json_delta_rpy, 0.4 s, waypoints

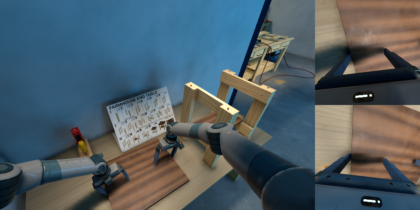R 678 -246 32, -4 22 -97, -22 95 23, 128. L 605 65 29, 4 -20 -98, 23 -95 21, 128. Base. Head -18 37. Camera 140 -27 923, 75 -24 -61, -31 -95 0

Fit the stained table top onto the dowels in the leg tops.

{"right": {"position": {"x": -33.2, "y": 6.4, "z": 1.8}, "rotation": {"roll": 2.2, "pitch": 1.0, "yaw": 4.6}}, "left": {"position": {"x": -48.9, "y": -29.1, "z": 3.4}, "rotation": {"roll": -3.4, "pitch": -1.3, "yaw": 4.2}}, "base": {"forward": 0.1, "left": 0.0, "turn_left": 0.0}, "head": {"pan": 0.1, "tilt": 0.1}}
